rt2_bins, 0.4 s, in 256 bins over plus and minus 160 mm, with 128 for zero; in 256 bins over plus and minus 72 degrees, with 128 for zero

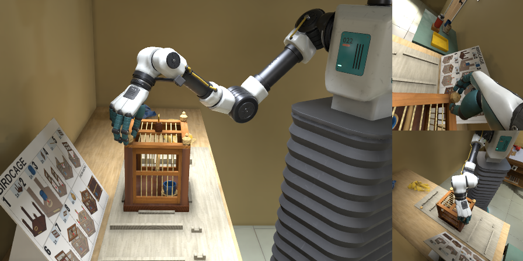R 599 -288 245, 6 -12 -99, 87 50 0, 31, tips 15 24 125, 24 70 126, 6 70 125, -10 40 65, -21 39 58. Base. Camera 1000 589 621, -55 -76 -34, -82 57 5

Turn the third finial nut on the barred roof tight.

0 128 129 128 136 134 183 172 128 128 128 128 128 128 128 128 128 128 128 128 128 129 129 128 128 128
